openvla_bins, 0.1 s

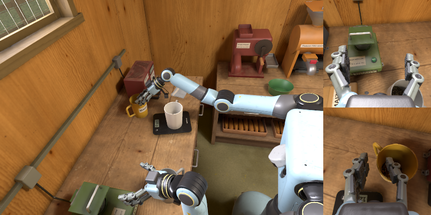R -131 -41 1107, -72 57 39, -9 -64 77, 38. L -97 248 646, -77 16 62, 39 -66 65, 104. Camera 1704, -10 -74 -67

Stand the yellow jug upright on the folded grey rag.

126 135 133 128 128 128 94 128 128 128 128 128 128 255
